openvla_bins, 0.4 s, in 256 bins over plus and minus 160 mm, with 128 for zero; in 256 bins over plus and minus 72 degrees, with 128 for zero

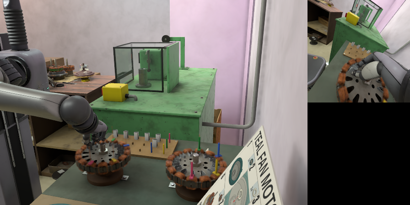R -190 125 799, -25 82 51, 52 -33 79, 0, tips 13 31 105, 14 48 106, 5 37 59, -8 34 53. Base. Camera 449, -3 -95 -31

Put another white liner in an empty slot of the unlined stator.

128 131 129 128 128 128 0 128 128 128 128 128 128 128 128 128 128 128 128 128 128 128
